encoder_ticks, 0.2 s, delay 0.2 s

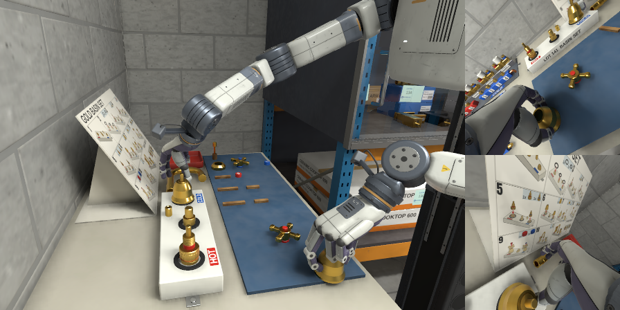R joints 62 11 -84 51 32 -84 110, 673 -161 70, 0 0 -100, 50 -87 0, 77, tips 4 3 124, 24 94 126, 6 95 125, -10 40 66, -21 39 59. L joints 2 42 -47 120 -2 -68 60, 396 176 36, 0 0 -100, -100 0 0, 40, tips 16 -17 124, 24 -72 125, 6 -73 125, -10 -43 56, -22 -41 51. Torso joints 898. Base. Camera 680 586 416, -20 -92 -35, -98 21 2
2757,2172,1087,2632,2413,1093,3297,77,4,3,124,24,94,126,6,95,125,-10,40,66,-21,39,59,2072,2523,1519,3415,2022,1275,2733,40,16,-17,124,24,-72,125,6,-73,125,-10,-43,56,-22,-41,51,898,0,0,2048

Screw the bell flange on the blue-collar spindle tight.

2751,2192,1087,2673,2410,1077,3311,71,16,4,125,24,89,126,7,90,125,-10,40,66,-21,39,59,2073,2524,1519,3414,2023,1276,2732,25,18,-41,119,22,-60,122,6,-62,121,-10,-43,56,-21,-41,51,898,0,0,2048
